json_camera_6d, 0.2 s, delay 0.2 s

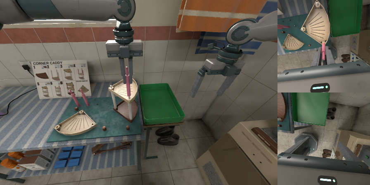R 330 5 484, 0 77 64, 100 -6 7, 128. L -51 -56 462, 0 76 64, 100 -5 6, 17. Base. Camera 582, 0 -76 -64
{"right": {"position": [0.330, 0.005, 0.484], "rotation": [-0.090, -0.640, 0.763, 0.996, -0.057, 0.069], "gripper": 0.128}, "left": {"position": [-0.051, -0.056, 0.462], "rotation": [-0.082, -0.642, 0.762, 0.997, -0.053, 0.063], "gripper": 0.017}, "base": [0.000, 0.000, 0.000]}

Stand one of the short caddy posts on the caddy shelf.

{"right": {"position": [0.330, 0.005, 0.484], "rotation": [-0.090, -0.640, 0.763, 0.996, -0.058, 0.068], "gripper": 0.128}, "left": {"position": [-0.051, -0.037, 0.478], "rotation": [-0.082, -0.644, 0.761, 0.997, -0.055, 0.061], "gripper": 0.000}, "base": [0.000, 0.000, 0.000]}
